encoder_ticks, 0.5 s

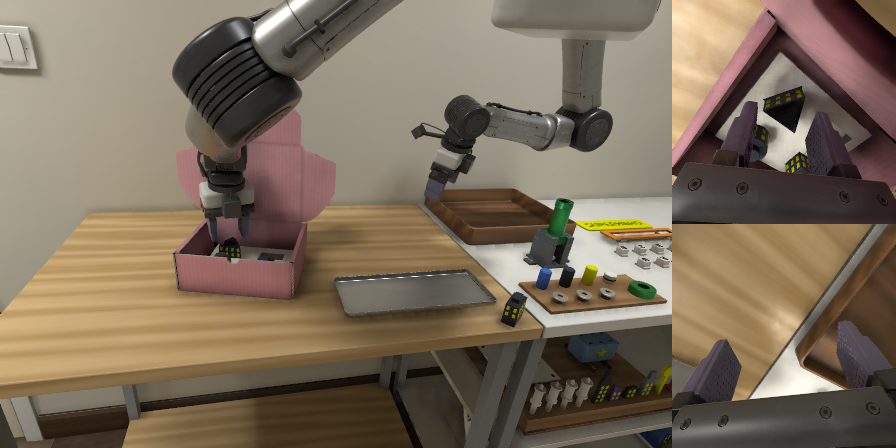R joints -17 27 -45 130 -11 -99 49, 201 -157 947, 22 -17 -96, -2 -99 17, 94. L joints 41 37 -76 78 52 -59 14, 508 236 879, 13 -8 -99, -51 -86 0, 49. Torso joints 648. Base. Camera -59 746 1239, 47 -78 -41, -84 -54 5
1852,2350,1531,3532,1923,920,2607,94,2518,2466,1188,2939,2645,1379,2206,49,648,0,0,2048

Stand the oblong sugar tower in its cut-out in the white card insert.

1852,2350,1531,3532,1923,919,2607,94,2448,2555,1201,3232,2529,1257,2479,59,648,0,0,2048
